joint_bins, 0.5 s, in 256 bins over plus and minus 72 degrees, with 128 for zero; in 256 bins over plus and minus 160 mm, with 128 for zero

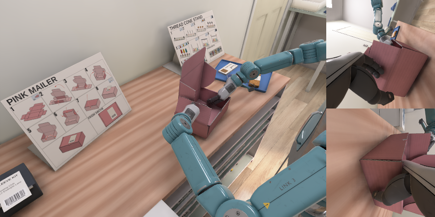R joints 60 38 -81 91 64 -24 -59, 544 -79 24, 65 9 -76, -13 99 0, 6, tips 16 37 123, 21 58 124, 4 57 125. L joints 27 48 -27 101 100 -47 -85, 509 190 112, 52 -33 -79, -1 92 -39, 49, tips 15 -13 124, 21 -78 125, 4 -78 125. Torso joints 326. Base. Camera 157 703 698, 51 -56 -65, -74 -67 0

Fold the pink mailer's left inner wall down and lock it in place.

128 128 128 128 128 128 128 0 128 127 128 128 128 128 128 129 129 137 115 117 118 123 126 123 142 128 128 128 128 125 128 128 127 128 129 128 128 128
